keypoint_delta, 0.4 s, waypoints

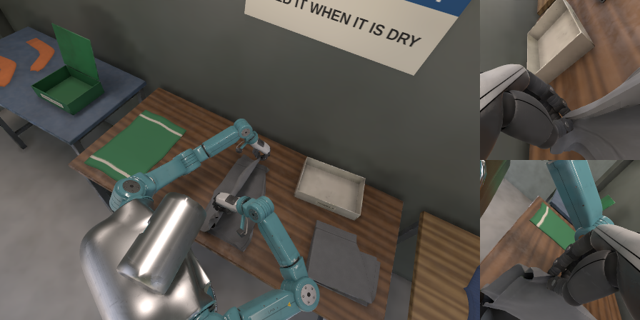R 15 932 421, -17 98 12, -79 -21 58, 0, tips 16 45 122, 22 58 125, 5 53 123. L 197 1039 754, 1 99 10, -99 0 14, 0, tips 16 -43 122, 21 -57 125, 5 -55 124. Base. Camera 1166, 8 81 57, 100 -10 0

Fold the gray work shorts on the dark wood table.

R545527477480496513481492512t504530482i497475488m500492496 L517513489492499506492500507t504471484i498524488m500509495 B500500500
